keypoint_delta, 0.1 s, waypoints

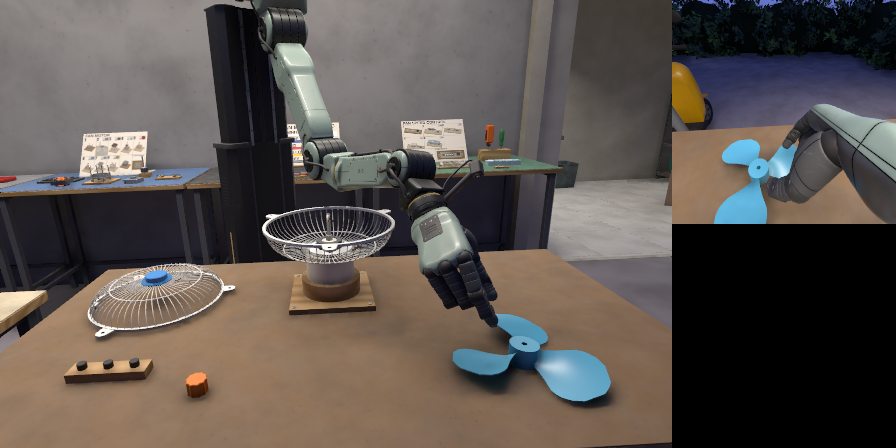R 223 298 542, 52 83 -18, -35 1 -94, 37, tips 20 18 149, 20 95 150, 8 52 90, -14 48 79. Base. Camera 390, -1 29 96, 100 4 0

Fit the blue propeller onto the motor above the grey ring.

R511517491509495498504494490t500500500i500500500m500500500r500500499 B500500500
